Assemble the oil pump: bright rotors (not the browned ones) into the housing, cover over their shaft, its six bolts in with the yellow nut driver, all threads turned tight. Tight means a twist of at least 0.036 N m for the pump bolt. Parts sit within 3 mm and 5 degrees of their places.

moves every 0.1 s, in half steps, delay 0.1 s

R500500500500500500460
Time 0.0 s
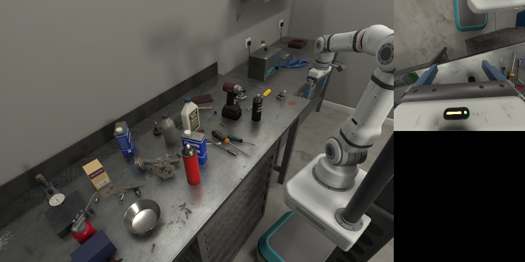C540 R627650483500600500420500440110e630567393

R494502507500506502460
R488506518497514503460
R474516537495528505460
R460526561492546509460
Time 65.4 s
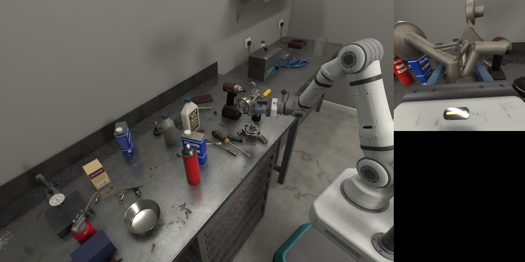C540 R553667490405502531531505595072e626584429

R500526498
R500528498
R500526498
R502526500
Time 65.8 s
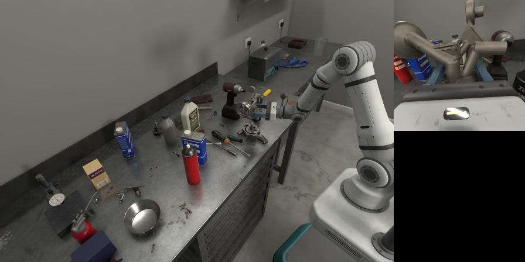C540 R552673489405502531531505595072e624587433

R500526500
R500526498
R500526498
R502526498
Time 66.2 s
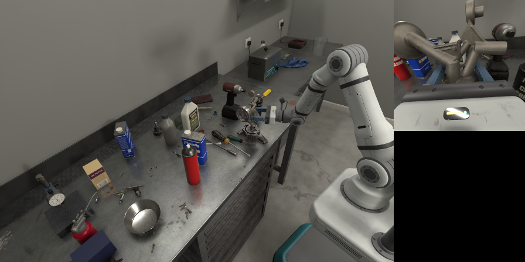C540 R552679489405502531531505595072e623591437

R502526500
R500524500
R500520498
R500514498
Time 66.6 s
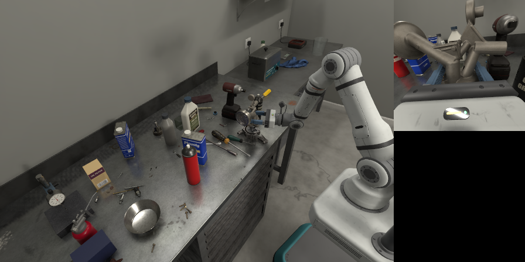C540 R553685489405502531531505595072e621596442

R500506498
R500500500
hold
hold
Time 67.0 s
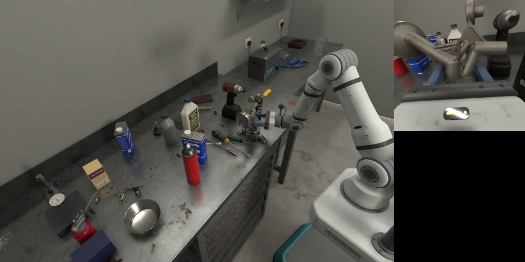C540 R553687489405502531531505595072e620597443

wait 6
R502498498
hold
hold
hold
R500498498500500502500
R498498498
R498502498
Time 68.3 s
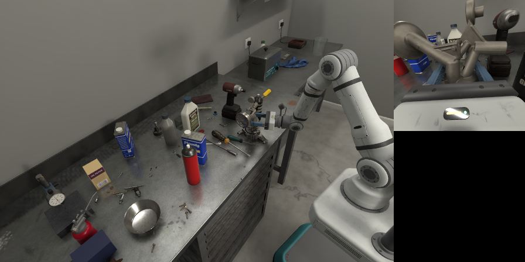C540 R553687489405502531531505595072e620597443

R498504500
R500508500
R502510500
R502510498
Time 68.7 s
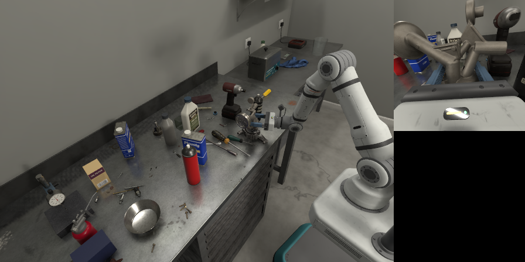C540 R552688489405502531531505595072e620598444

R500510498
R500510498
R500510500
R502508500
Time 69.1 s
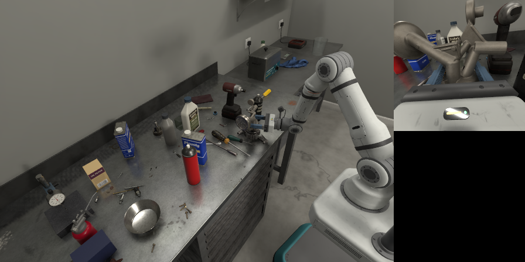C540 R552691489405502531531505595072e619601446

R500508500
R500508498
R500510498
R502510498
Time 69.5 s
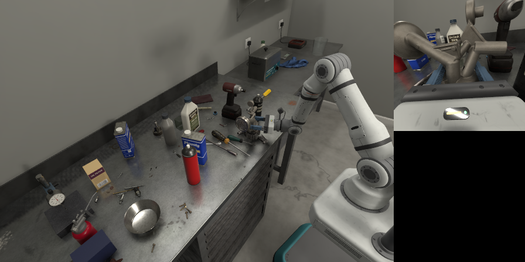C540 R552694489405502531531505595072e618602448

R500510498
R500510500
R500510500
R500510500
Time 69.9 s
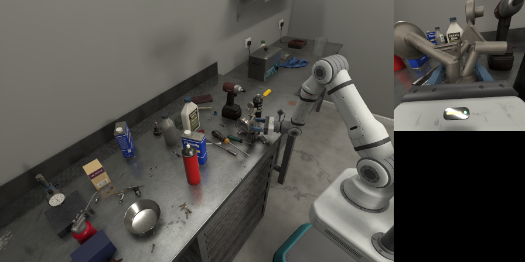C540 R552696489405502531531505595072e617604449

R500508498
R500506498
hold
hold
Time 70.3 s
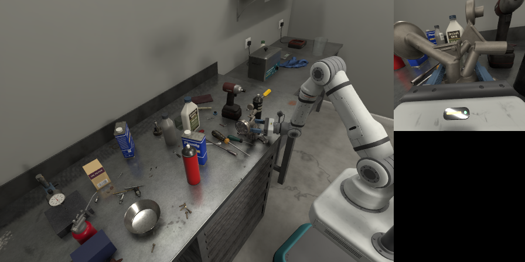C540 R552699489405502531531505595072e617606451

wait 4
R502496500
hold
hold
R500498500500500500500
hold
hold
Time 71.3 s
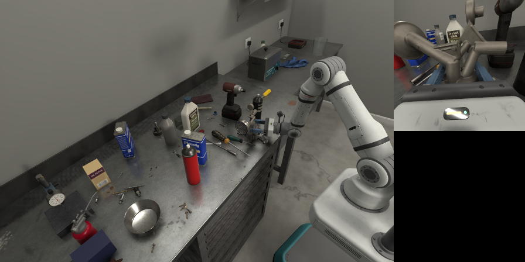C540 R553699489405503531531505595072e617606451

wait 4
R502498500
hold
hold
R500500500
R500502500
R500502500
hold
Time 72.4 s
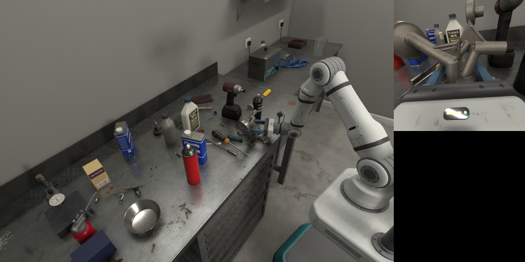C540 R553699489405503531531505595072e617607451

hold
R500502498500498500528
hold
hold
hold
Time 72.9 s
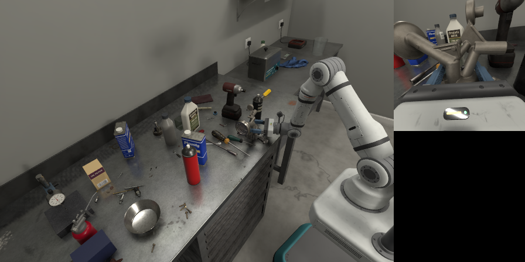C540 R552699489405502530530504595075e617607451

R500500500
hold
hold
hold
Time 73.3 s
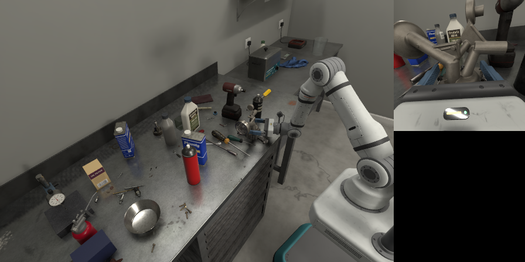C540 R553699489405502530530505595100e617607451

R504500499
R511500496
R524498493
R537498487
R552496485
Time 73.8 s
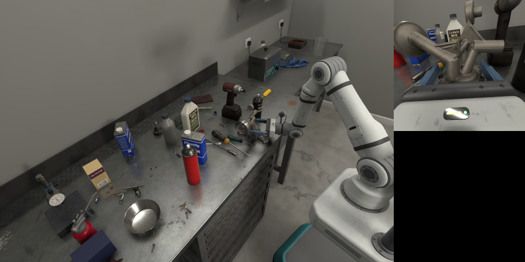C540 R557699488405502530530505595100e620606452

R561496480
R555490471504496501500
R538480457512488501500
R511464437523474497500
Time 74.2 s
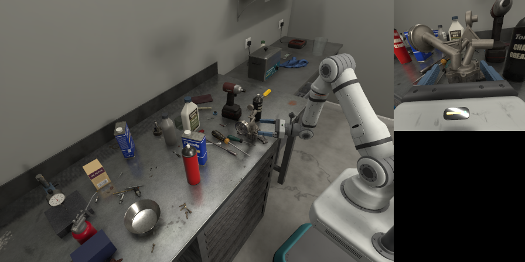C540 R567698483404502528528503596100e626605453

R485448417536462493500
R466436401545452491460
R452432390551446490460
R448432387553444491460
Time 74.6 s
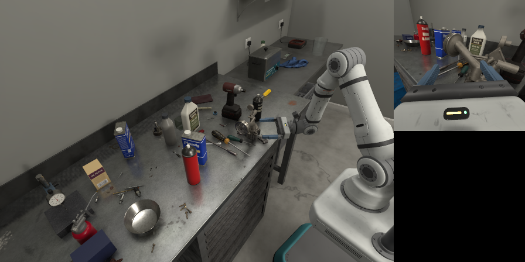C540 R563687466400503502502477597097e628596446

R446432386555444491460
R448442389554444495460
R449458393554444503460
R449480401554444514460
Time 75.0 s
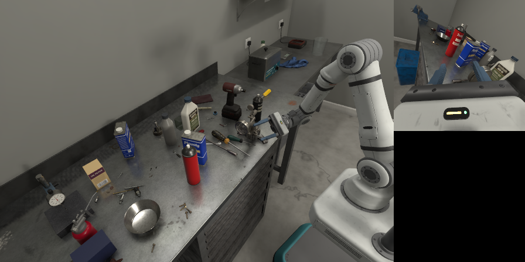C540 R552675444406514468466444576061e625584428

R450500408554446524463
R452516410553446532500
R453524412552446536500
R452528416551444537500
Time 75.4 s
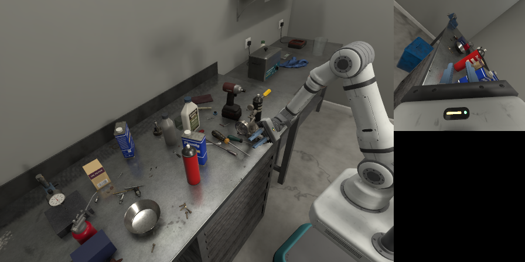C540 R542676425422517440457416533025e617583423

R452530416551444537500
R454532417551446537500
R454532417551446537500
R456532419551446537500
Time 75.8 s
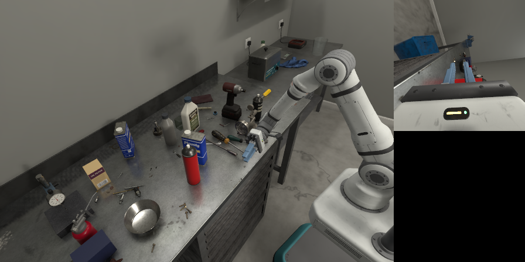C540 R531683406446527420481404480020e601589419

R453532421551446537500
R455534423552446536500
R455534425554446536500
R455534425553446538500
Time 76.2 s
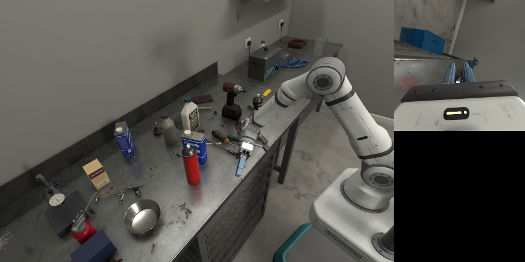C540 R523689392467544417513415450020e594590412

R452534426551446537500
R450534428551446537500
R449536430551446537500
R449534430551446537500
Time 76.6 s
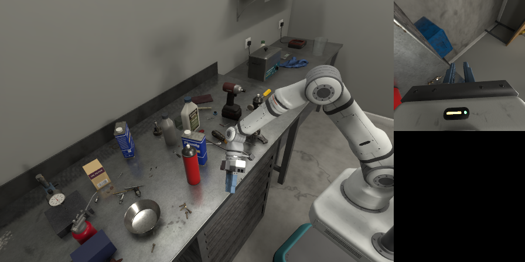C540 R513696377483567428555445437020e587591400

R449534430551448537500
R450530436550450535500
R455528443544456532500
R462520457534466524500
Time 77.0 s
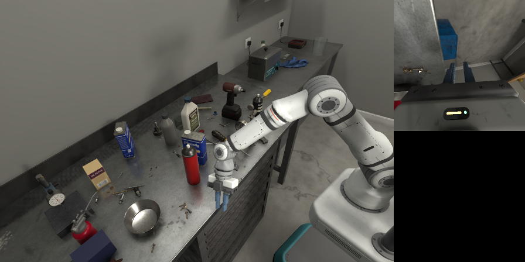C540 R502703364487585449585484450020e582593387

R476514470523476517500
R485506483512486509500
R495502493505494505500
hold
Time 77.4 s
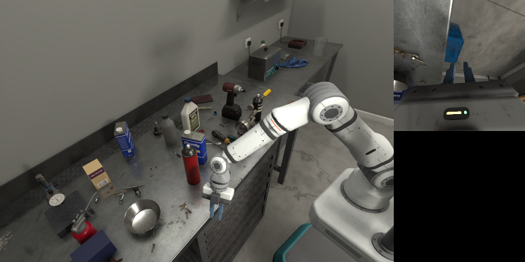C540 R497705358485590460593499463020e580594379

hold
hold
hold
B499500504
B498500511
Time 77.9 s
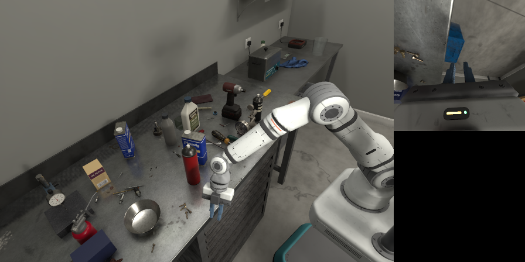C540 R498705358484590460593500463020e580594379

B496500522
R500500498 B495500535
R501500496 B494500547
B493501557
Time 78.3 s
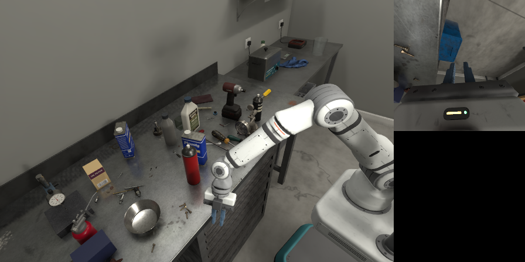C540 R500705348487590459595500468020e581594374

R500500498 B492501567
R501498496 B491501577
B491502587
R500500498 B490502597
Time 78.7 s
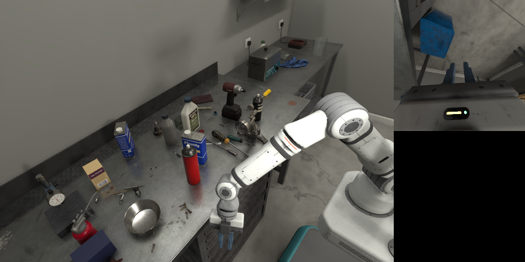C540 R505705327492590458598500479020e583594364

B489503605
B488503613
R502500498 B488504620
B488506623
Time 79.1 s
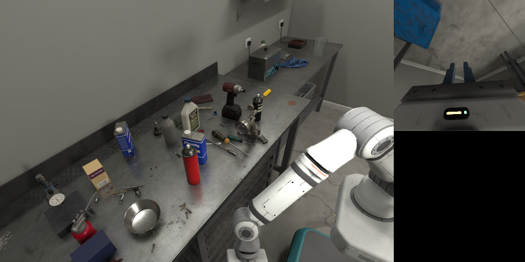C540 R521705295500590457600500500020e589594347

B488506626
B486505628
R506494501 B487507628
B487510626
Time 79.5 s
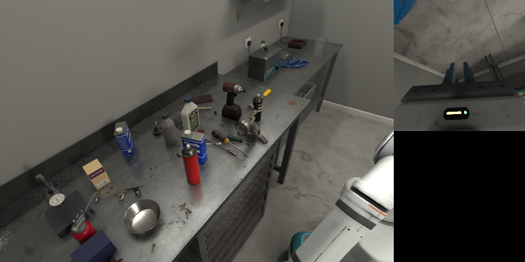C540 R551705256511590459596500527020e603594322

B486507626
B486508624
R502496500 B490512617
B489510612
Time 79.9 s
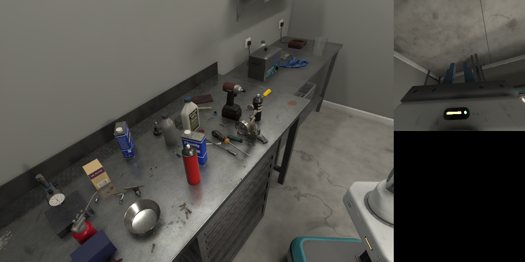C540 R580704232520590462588500547020e615594310

B489508609
B494512599
R493508492 B495512588
R494506499 B494508573
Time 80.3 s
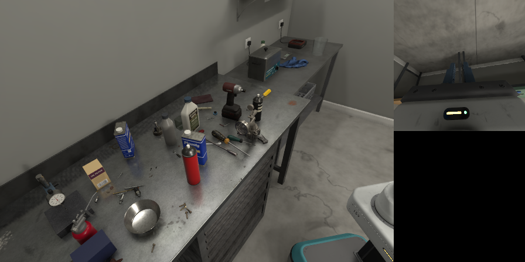C540 R614706213528591468576500565020e632594298

B496510566
B498511556
R495508495 B496510543
R498494508 B497510534
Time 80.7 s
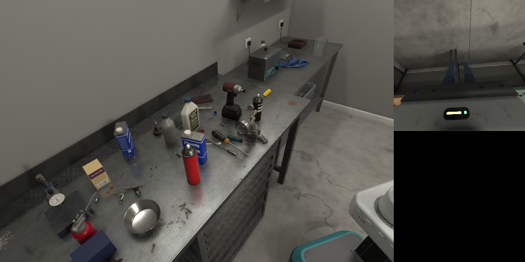C540 R634706206532591472567499574020e643594292

hold
B501511511
R496500501 B505511496
B511511482
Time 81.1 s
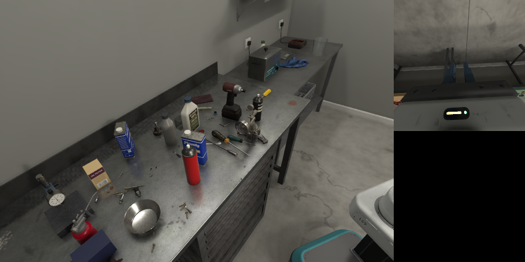C540 R641706205533590473563500577020e646594290

B517510463
R494502499 B522509443
B528507423
R496500501500502500500 B533505406
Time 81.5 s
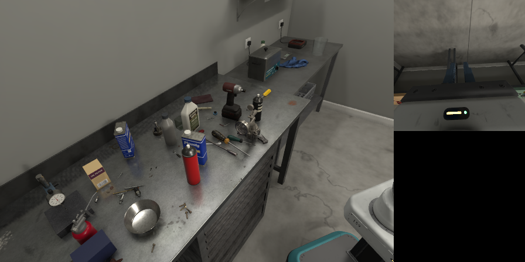C540 R630705203532590472565500576020e639594288

R494502501 B538503392
B541501381
R498500502 B545498370
B547496364
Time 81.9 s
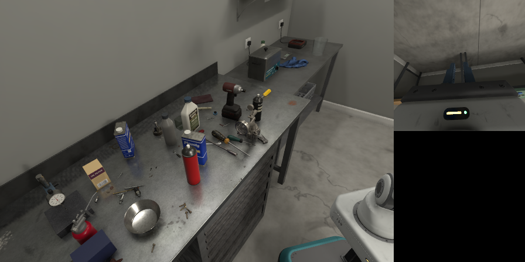C540 R589705209527591467577500564020e614594290

B550493359
R498500500 B551489356
B553487361
B552486367
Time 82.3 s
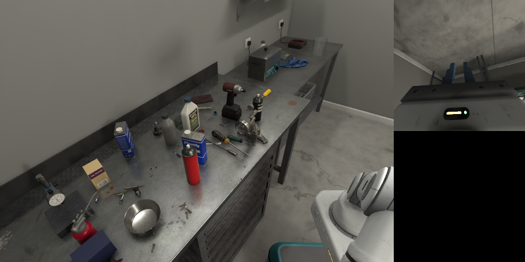C540 R532705231518590461591500542020e579594302

B554481380
R503498503 B557477400
B552480407
R504502491 B548478416
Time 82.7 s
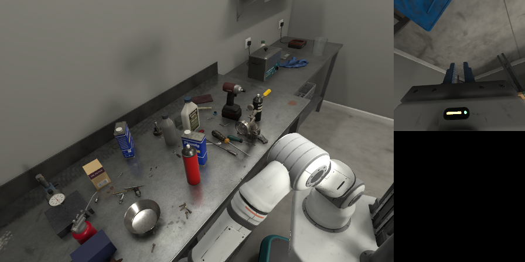C540 R478705273505590457599500511020e544594327

R503500497 B545473435
R501498506 B537473437
B530471443
R503500495 B527467460
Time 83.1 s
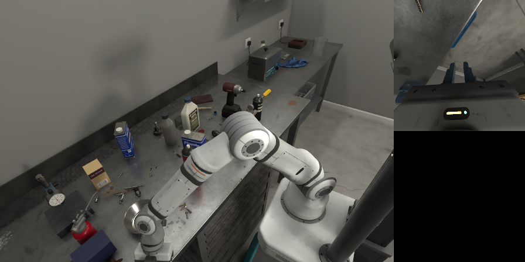C540 R445705310496590457600500491020e520594351

B521466468
R502500498 B515465475
R503500497 B509463487
R502498498500498500500 B504462499
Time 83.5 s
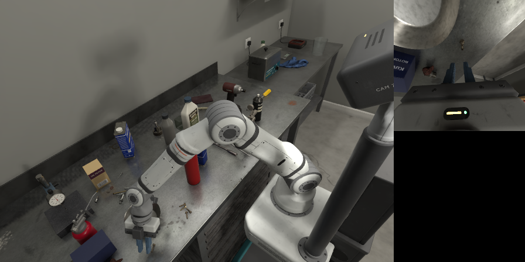C540 R432705331492590458598500480020e510594366

hold
R503500495
hold
hold
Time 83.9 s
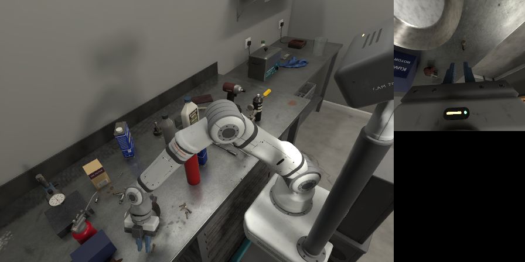C540 R432705331492590458598500482020e509594367

R507500514 B500500500
R517500526
R521510535
R520522531
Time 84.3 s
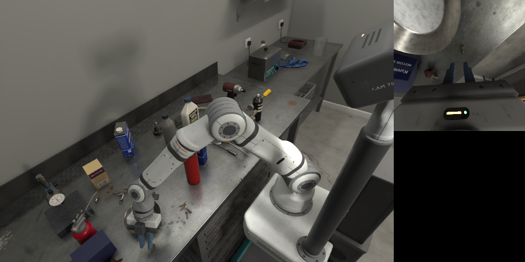C540 R434705334492590458598500481020e510593368

R514526519
R506522509
R502514502
hold
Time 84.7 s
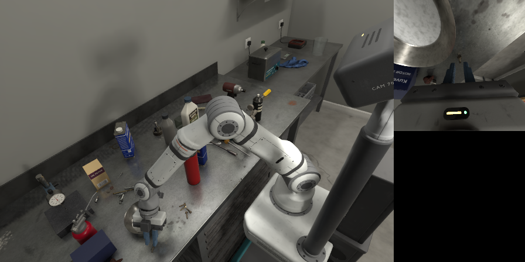C540 R437710338492590458598500481020e509593370

hold
hold
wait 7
R500506500
R502512500
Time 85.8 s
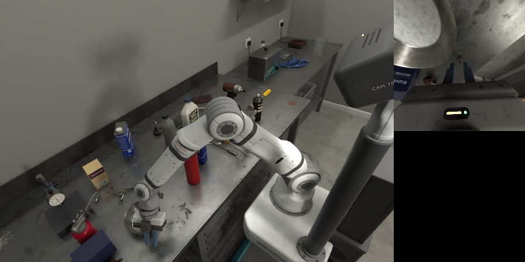C540 R436711338492590458598500481020e509593370

R502520500
R502520500
R502518498
R502512498
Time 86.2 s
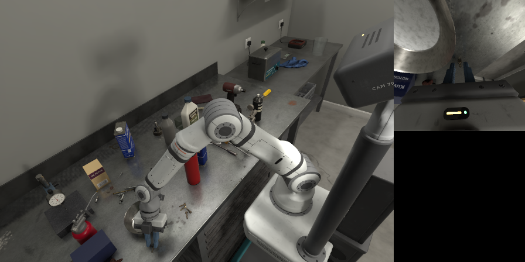C540 R437714338492590458598500481020e507595370

hold
hold
R500500500500498500481
hold
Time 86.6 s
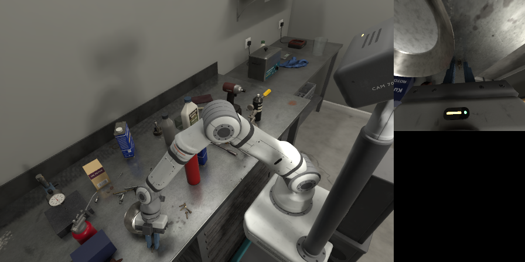C540 R437716337492590458598500481020e507596369

hold
hold
hold
hold
R500492500
